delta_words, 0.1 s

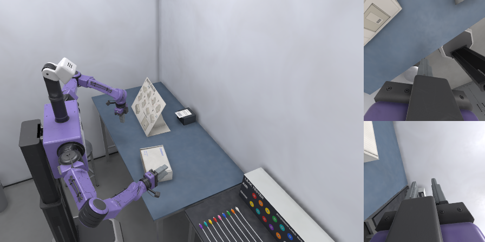R -43 1172 1071, 70 0 72, 0 -100 0, 37. L -357 1221 1559, 0 100 0, -35 0 -94, 0. Base. Camera 2222, 3 61 79, 100 -4 0

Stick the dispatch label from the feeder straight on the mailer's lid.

R right 0 L right 0 tipaway 0 open 1 B506500506
